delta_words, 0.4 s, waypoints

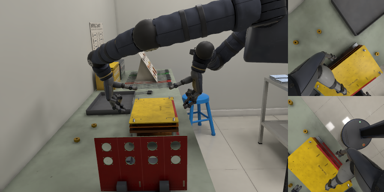R 137 302 967, -81 58 -5, 57 80 20, 96, tips 15 -11 123, 24 105 125, 6 105 126, -10 40 68, -21 38 65. L -83 305 976, 85 52 4, 52 -84 -15, 96, tips 15 12 123, 24 -105 124, 6 -106 125, -10 -40 66, -22 -39 60. Base. Camera 448, -1 29 96, 100 5 0

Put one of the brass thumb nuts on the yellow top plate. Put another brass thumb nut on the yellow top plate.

R left 3 up 11 away 6 tipnear 1 cw 1 tipright 1 close 18t500515501i500488501m500490499r500501498l500501494 L left 5 up 5 near 7 tipleft 1 close 18t500484501i500512501m500512500r500500500l500500500
